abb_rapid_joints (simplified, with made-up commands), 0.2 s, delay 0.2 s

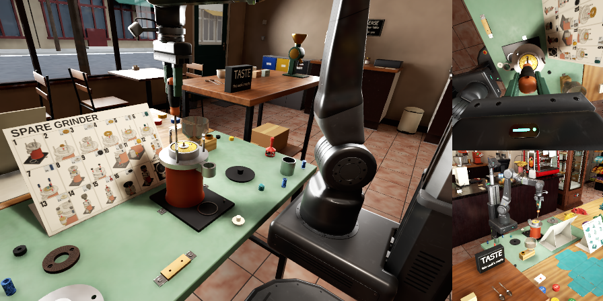R joints -32 19 75 0 86 -50, 477 181 369, 0 0 -100, 99 -15 0, 31. Torso joints 407. Base. Camera -53 606 515, 56 -71 -43, -77 -64 5
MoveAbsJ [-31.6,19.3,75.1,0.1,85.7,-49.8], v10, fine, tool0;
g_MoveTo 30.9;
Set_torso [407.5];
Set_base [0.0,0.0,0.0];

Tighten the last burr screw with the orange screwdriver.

MoveAbsJ [-31.8,18.8,75.7,0.1,85.3,-99.7], v20, fine, tool0;
g_MoveTo 21.6;
Set_base [-0.2,-0.1,0.0];
